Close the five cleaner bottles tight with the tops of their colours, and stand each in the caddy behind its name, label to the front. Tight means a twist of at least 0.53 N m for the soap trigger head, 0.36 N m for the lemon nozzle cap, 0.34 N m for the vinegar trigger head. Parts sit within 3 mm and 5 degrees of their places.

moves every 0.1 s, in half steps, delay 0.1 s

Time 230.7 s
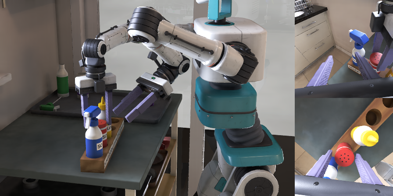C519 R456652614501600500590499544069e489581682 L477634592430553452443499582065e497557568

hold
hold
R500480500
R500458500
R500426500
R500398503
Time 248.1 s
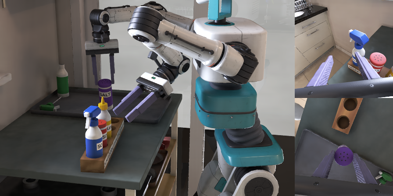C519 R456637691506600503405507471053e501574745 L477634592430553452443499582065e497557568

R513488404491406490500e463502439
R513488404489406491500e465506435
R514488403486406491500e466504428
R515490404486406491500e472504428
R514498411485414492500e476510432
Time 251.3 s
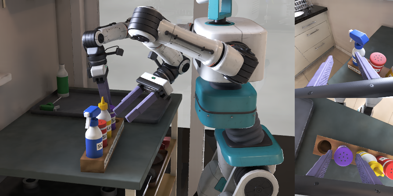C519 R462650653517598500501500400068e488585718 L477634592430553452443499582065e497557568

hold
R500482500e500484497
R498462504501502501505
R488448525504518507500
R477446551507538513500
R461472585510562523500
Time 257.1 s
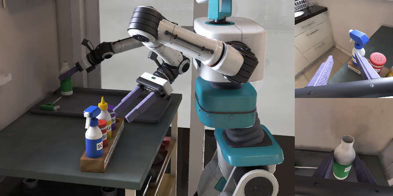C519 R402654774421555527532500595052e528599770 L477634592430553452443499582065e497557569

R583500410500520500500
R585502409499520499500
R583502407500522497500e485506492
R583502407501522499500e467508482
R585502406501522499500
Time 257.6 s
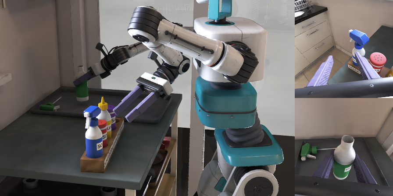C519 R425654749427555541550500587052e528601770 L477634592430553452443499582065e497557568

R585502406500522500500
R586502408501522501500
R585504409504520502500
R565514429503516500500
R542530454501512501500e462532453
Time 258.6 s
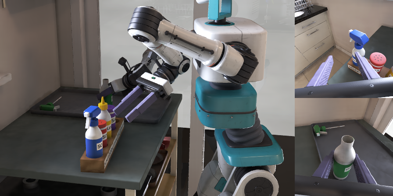C519 R451659720437552558568500573052e511614754 L477634592430553452443499582065e497557568

R499502499499500499522
hold
hold
hold
hold
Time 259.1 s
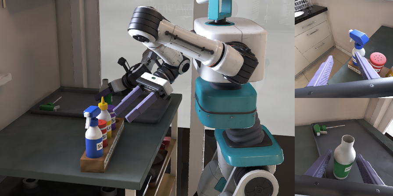C519 R451659720438553557568500573074e511614754 L477634592430553452443499582065e497557568

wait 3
R510488491e486480494
R519476477e460432483
R527466470e443392465
R534460472e448382458
R537458472e461394452 Le500502500
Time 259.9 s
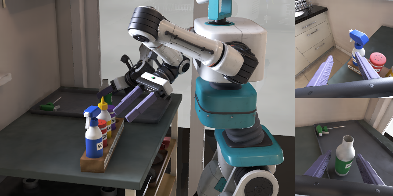C519 R456654715437553557568501574074e501594747 L477634592430553452443499582065e497557568

R527448476492498497500e488400478
R512430484476492495500e534414534
R496422496462488491500e580440587
R481424503455486492500e607466605
R473426506454484494500e615496598
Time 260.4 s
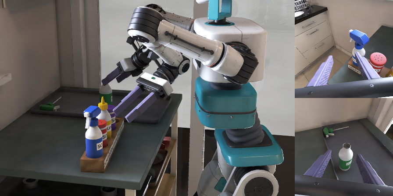C519 R459636711436565540563514577074e514574759 L477634592430553452443499582065e497557568

R471424507454484494500
R474434507461486495500
R481454503473490500500
R490474501486494499500
R496490501494498500500
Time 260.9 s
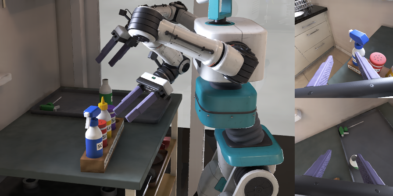C519 R453619712436576508554538575074e533577772 L477634592430553452443499582065e497557568

hold
hold
hold
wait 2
R501502501
hold
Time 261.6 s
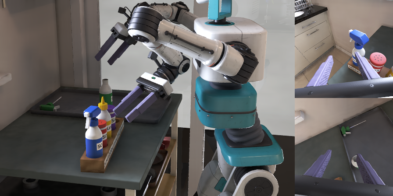C519 R453619712436576506554539575074e534578772 L477634592430553452443499582065e497557568

hold
hold
B500500503
B500500510
B500500522
R500500497 B500500533
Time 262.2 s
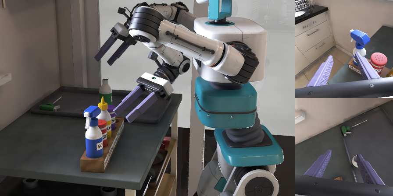C519 R451619710436576505552539576074e530578771 L478634590431553451442499581065e499557566

R499500496 L500500497 B500500544
B500500553
B500500560
R499500499 L501500499 B500500567
B500500572
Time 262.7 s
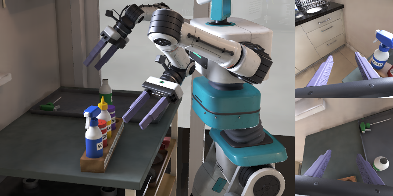C519 R440619683436576492536539585074e503578758 L490634572442553438427499568065e517557551

B500500575
B500500576
B500500576
B500500573
B500500569
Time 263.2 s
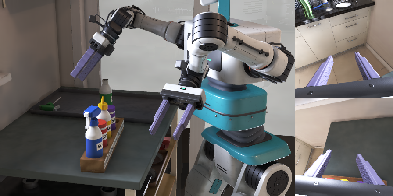C519 R434619642441576474510539591074e473577731 L514634549462553424410499544065e546557537

B500500564
B500500557
B500500549
L499500501 B500500539
R500500503 B500500528
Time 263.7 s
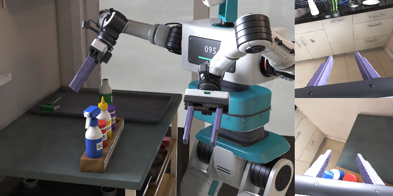C519 R438619610448576462490539592074e456577707 L536634538480553417403499523065e568557533

B500500517
R500500503 L499500501
hold
hold
hold
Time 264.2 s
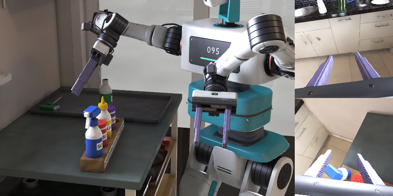C519 R439619605450576459486539591074e455578704 L540634536483553417402499519065e571557533

R500500503500500500523
R494506517504496499500
R484516536510490499500
R470528565517484501500
R459538592524478500500
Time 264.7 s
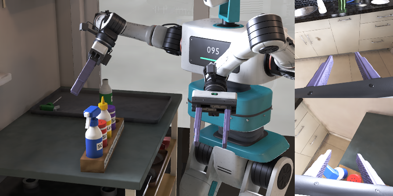C519 R437621611452579461481534592094e458582712 L540634536483553417402499519065e571557533

R454544607527472497500
R454544613527470497500
R454546613527470497500
R451546613527468497500
R451546613527468497500e542526537
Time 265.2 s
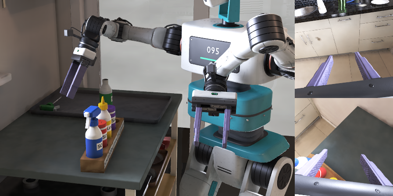C519 R424634641464588470456513589097e473592732 L540634536483553417402499519065e571557533

R453544614526468495500
R453544614524466494500
R454546613523466495500
R453544611522466494500
R453542614522466494500e499500499
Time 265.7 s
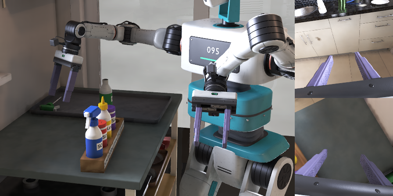C519 R411646672477595480430498572097e480595738 L540634536483553417402499519065e571557533

R451542613520464492500e490502493
R451544613520464492500
R451544613519464491500
R453542611517464489500
R453540608517466489500
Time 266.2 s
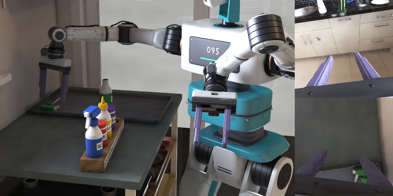C519 R398658704492599491410496543097e474593733 L540634536483553417402499519065e571557533

R456538600516468491500
R466528575512476495500
R477516546509484498500
R486506521
R494502505
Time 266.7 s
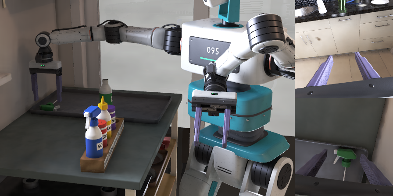C519 R390666725500600499402501521097e464590722 L540634536483553417402499519065e571557533

hold
hold
hold
hold
hold
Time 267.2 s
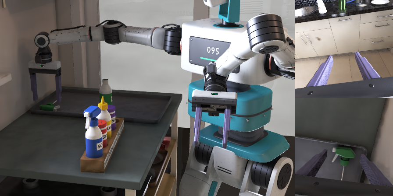C519 R389666725500600500402500521097e464590723 L540634536483553417402499519065e571557533

R499498499
hold
hold
hold
R500512500
R500524500
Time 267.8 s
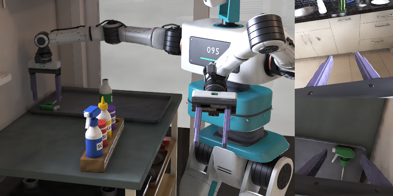C519 R389667725500600500402500521097e464590722 L540634536483553417402499519065e571557533

R499542501
R499554501
R500546503
R499530501
hold
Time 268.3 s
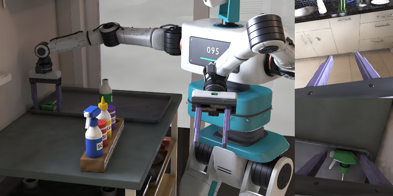C519 R389678725500600500402500522097e462592719 L540634536483553417402499519065e571557533

R500504500
hold
R500500500500500500468
hold
hold
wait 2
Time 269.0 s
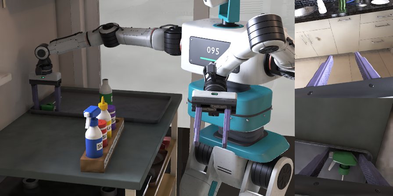C519 R389679725500600500402500521078e462592719 L540634536483553417402499519065e571557533

hold
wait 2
R500482500 L484498509503506497509e500482508
R503460497499500499500 L464494520509514495500e506462519
R509432483494498497500 L438490535515528489500e515462513
R516410464490494493500 L414486549520538487500e521476502
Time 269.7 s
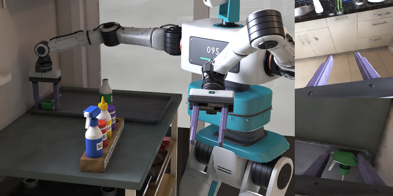C519 R389672725500600499402501521077e464591722 L535633539479557420404501527067e572552536

R528414433482488486500 L400484556522546488500e523486495
R541428406474484483500 L393482558519552491500e517500492
R549436393470482482500 L390480560516554494500e512514484
R550438389468482480500 L391478562513554496500
R549438387467482482500 L391478562510554502500
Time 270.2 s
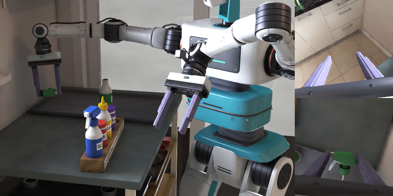C519 R399651702514597479401515507077e464589722 L507629556455572447426503567074e575552533

R547438389465482483500 L391478562508556506500
R547438389464482484500 L394476562505556509500e493518493
R549438387465482486500 L394474562501554513500e487516498
R549436387464484487500 L392472563499554517500e480524499
R547434389461486487500 L394472562498552521500e477530499
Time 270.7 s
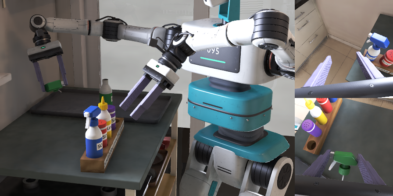C519 R411634672531583455405527484077e463587720 L477622573431570479468497595074e572557533

R547434389461486487500 L398472561495548524500e473530503
R546434390462486488500 L407476555493544525500e471532504
R544434389461488490500 L430482542495534521500
R546434390461488490500e492492488 L458488525497520514500e492514500
R544432392459490491500 L481494512498510507500e493512501
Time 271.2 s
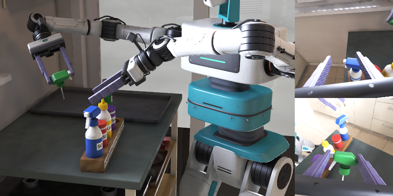C519 R424616642546560434411526462077e460586717 L453615587417555506507500600074e565563535

R544430392459492491500 Le499508499
R544432392461492493500 L499500499
R543432396461494493500
R537442410465496494500
R530452423471498494500
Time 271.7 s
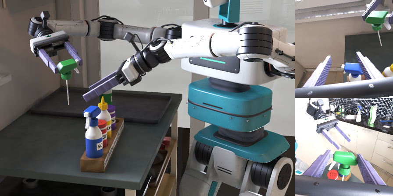C519 R436597613555530422416515447077e457586712 L452615588416553508510500600074e565564535

R527454429472498493500
R529450422468498494500
R533444415466500496500
R529452430472500496500
R519466456480500496500
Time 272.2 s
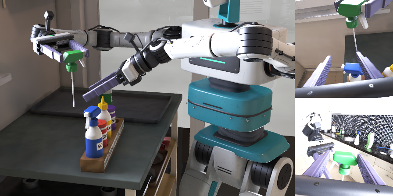C519 R444583592557505418418502443077e453597702 L452615588416553508510500600074e565564534

R508484479
hold
R500498500
hold
hold
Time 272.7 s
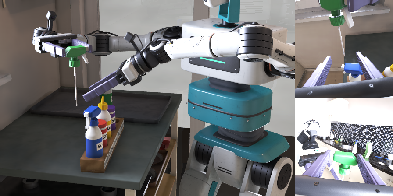C519 R446580588557499418418500443077e453599701 L452615588416553508510500600074e565564534

B500500495
B500500487
R499500501 B500500476
L500500503 B500500466
R497500503 B500500458
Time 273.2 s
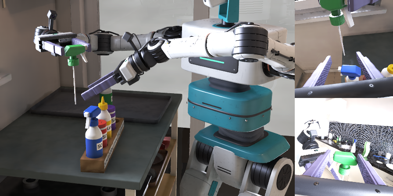C519 R443580595552500415415500448077e457599709 L449615595416553513515500599074e557564536

L500500503 B500500450
R500500503 B500500442
L499500501 B500500435
B500500430
L500500503 B500500426
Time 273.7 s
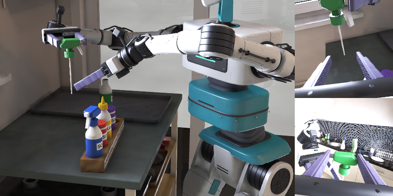C519 R436580626533499405405500467077e476598735 L442615624421553531536500593074e533564543

B500500424
B500500422
B500500422
B500500423
B500500426
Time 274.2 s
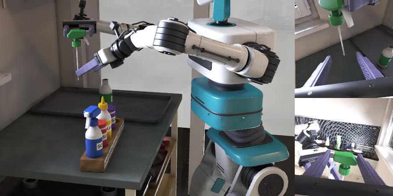C519 R437580668503499400400500497077e508598761 L443615665434553552562500578074e506564561

B500500430
B500500435
B500500441
B500500448
L500500497 B500500456
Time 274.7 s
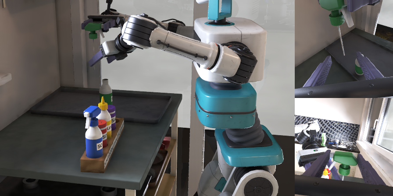C519 R449580703478499403402500522077e539598774 L453615698449553567580500560074e489564581

B500500466
R500500497 B500500475
R499500496 L499500499 B500500485
R497500497 L497500497
hold
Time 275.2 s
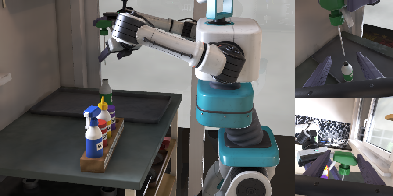C519 R456580715468499405405500532077e550599777 L460615710456553572586500552074e484564588

hold
hold
R500504500 L500504500
R500522500 L500518500
R499542499 L500540500
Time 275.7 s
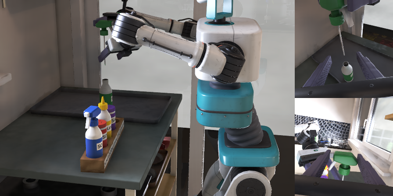C519 R455581715468499405405500532077e550599777 L459615710456553572586500552074e483565588

R499552499e502532496 L500576500
R500548497e502530496 L499606501
R500530497e500518497 L500618500
L500614500
L500586500e495570507
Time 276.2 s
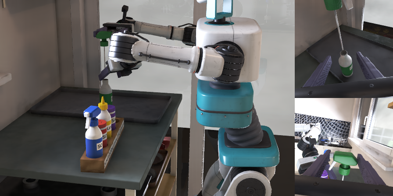C519 R455592714468499405405500532077e551605776 L459638710456553572586500552074e480581589

L501556499e500540503
L501526499
hold
R500500500
hold
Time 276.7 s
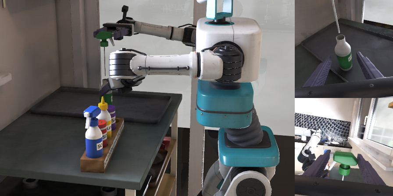C519 R455592714468499405405500532077e551605776 L459651710456553572586500552074e479592590

L499500501
L495504507
L492508512
L486516521
L480522532
L477526534
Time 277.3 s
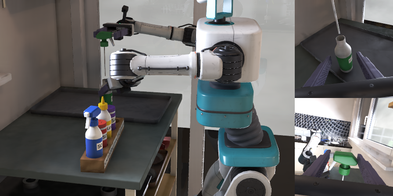C519 R455592714468500405405500532077e551605776 L457654714456553572586500552074e480594595

L479524533
L485516525
L491510517
L494506505500498500500
L499502501
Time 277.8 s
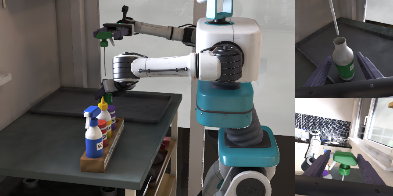C519 R455592714468499405405500532077e551605776 L452659721456553572585500552074e482598601

hold
L500498500500500500466
hold
L500500500
hold
hold
